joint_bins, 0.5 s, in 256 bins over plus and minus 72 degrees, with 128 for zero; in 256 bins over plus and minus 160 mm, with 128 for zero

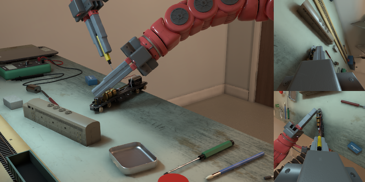R joints 24 34 4 -13 25 -24 -53, 580 -278 966, -6 53 -85, 14 -83 -53, 10. L joints -26 9 -11 15 -49 -12 109, 654 -184 900, 79 -23 -57, 44 -45 78, 0. Torso joints 830. Camera 991 447 1140, -54 -78 -32, -82 58 -3

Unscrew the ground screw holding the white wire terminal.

129 129 122 129 123 128 112 2 127 128 128 128 127 128 130 0 128
